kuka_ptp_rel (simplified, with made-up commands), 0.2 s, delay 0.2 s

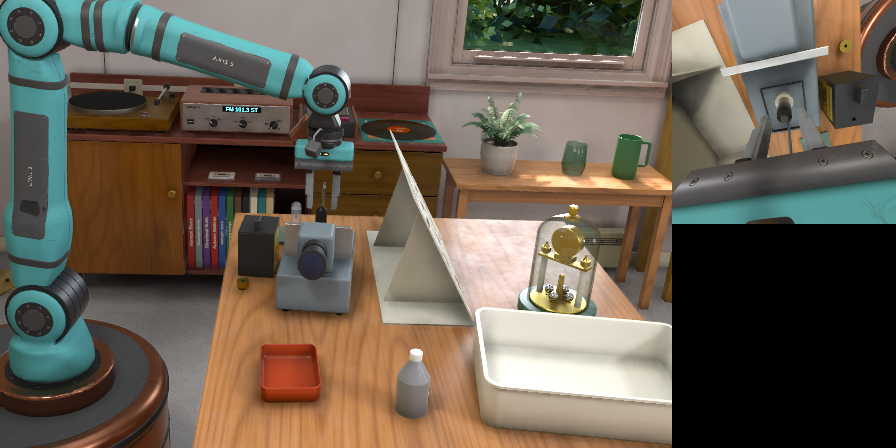R joints -15 -1 105 0 76 -93, 622 145 167, 0 0 -100, -95 -30 0, 37. Camera 1094 -1246 725, -28 88 -38, 95 32 5

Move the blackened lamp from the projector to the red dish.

PTP_REL {A1 -0.03, A2 0.04, A3 0.23, A4 0.00, A5 -0.28, A6 0.04}
